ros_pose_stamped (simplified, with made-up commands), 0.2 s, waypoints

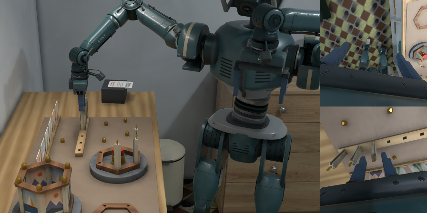R 178 -624 135, 0 1 -100, 91 42 0, 36. L 486 113 439, 0 0 -100, 0 -100 0, 110. Base. Camera 1663 298 934, -84 -33 -42, -38 93 2
right_pose: {position: {x: 0.1781, y: -0.6242, z: 0.1350}, orientation: {x: -0.537, y: -0.843, z: -0.002, w: 0.003}}
right_gripper: {position: 0.0356}
left_pose: {position: {x: 0.4864, y: 0.1128, z: 0.4391}, orientation: {x: 1.000, y: 0.000, z: 0.001, w: 0.000}}
left_gripper: {position: 0.1100}
base: {forward: 0.0000, left: 0.0000, turn_left: 0.000}

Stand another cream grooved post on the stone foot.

right_pose: {position: {x: 0.1781, y: -0.6233, z: 0.1142}, orientation: {x: -0.537, y: -0.844, z: -0.002, w: -0.001}}
right_gripper: {position: 0.0348}
left_pose: {position: {x: 0.4864, y: 0.1130, z: 0.4392}, orientation: {x: 1.000, y: 0.000, z: 0.001, w: 0.000}}
base: {forward: -0.0002, left: -0.0002, turn_left: 0.001}
